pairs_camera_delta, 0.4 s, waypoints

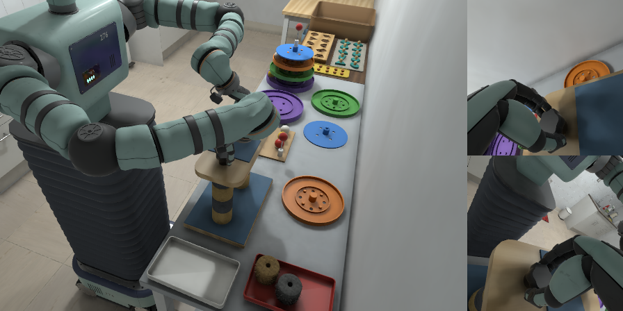R -23 0 784, -4 73 68, -50 -60 62, 34, tips 13 15 105, 17 63 106, 4 62 106. L 34 -92 888, -5 74 67, -97 11 -20, 35, tips 13 -14 105, 17 -62 105, 4 -61 106. Base. Camera 787, 4 -74 -67

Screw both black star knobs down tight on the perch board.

R: position x=-1 y=+0 z=-1 rotation rx=-1.1 ry=+8.4 rz=+7.5 grip=-20 thumb thumb_x=+4 thumb_y=+35 thumb_z=-14 index index_x=+0 index_y=-25 index_z=-9 middle middle_x=+0 middle_y=-13 middle_z=-5 | L: position x=-1 y=-1 z=+0 rotation rx=-0.3 ry=+8.3 rz=+8.0 grip=-20 thumb thumb_x=+3 thumb_y=-33 thumb_z=-11 index index_x=+0 index_y=+21 index_z=-6 middle middle_x=+0 middle_y=+12 middle_z=-4 | base forward=+0 left=+0 turn_left=+0.0
